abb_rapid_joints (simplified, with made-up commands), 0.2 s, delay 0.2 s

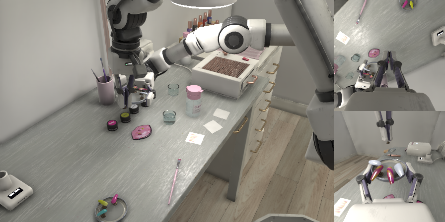R joints 93 -19 35 88 -95 58, 608 163 143, -41 91 0, 91 41 0, 75. L joints 149 -3 99 -5 -47 -30, 562 252 204, 5 10 -99, 56 82 11, 4. Torso joints 537. Camera 126 733 610, 45 -69 -56, -84 -54 0
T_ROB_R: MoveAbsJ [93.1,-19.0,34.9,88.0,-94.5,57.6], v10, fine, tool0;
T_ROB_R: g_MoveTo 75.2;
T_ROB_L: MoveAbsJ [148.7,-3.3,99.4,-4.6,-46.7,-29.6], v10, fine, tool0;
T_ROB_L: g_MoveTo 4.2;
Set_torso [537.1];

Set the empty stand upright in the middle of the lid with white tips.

T_ROB_R: MoveAbsJ [93.2,-19.1,35.2,88.0,-94.5,57.5], v10, fine, tool0;
T_ROB_R: g_MoveTo 65.7;
T_ROB_L: MoveAbsJ [141.4,-9.7,85.2,9.4,-54.5,-49.2], v300, fine, tool0;
T_ROB_L: g_MoveTo 0.0;
